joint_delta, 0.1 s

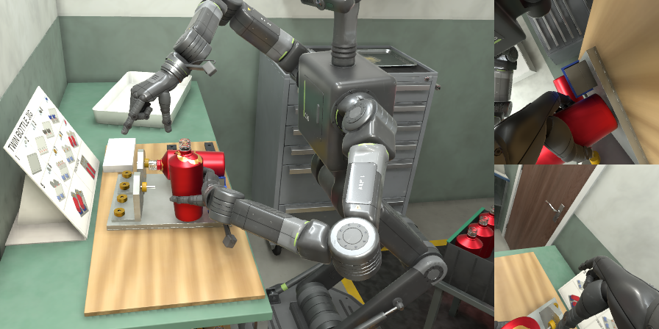R joints 131 9 -112 91 82 -46 65, 534 100 286, 18 11 -98, 86 46 21, 72, tips 15 -12 123, 16 105 124, 6 44 74, -10 40 66, -22 39 59. L joints 45 58 -59 114 128 -32 -151, 444 81 95, 73 -62 -29, 66 75 4, 67, tips 14 0 124, 21 -83 126, 4 -82 126, -13 -83 121, -28 -87 109. Torso joints 249. Base. Camera 554 1194 762, -21 -86 -46, -98 21 5

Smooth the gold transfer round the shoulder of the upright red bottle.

R498498493529466501545500t501499500i500500500m500500500r500500500l500500499 L502498496496498498505485t503437483i499533492m501520495r501510498l501509502 B500500500
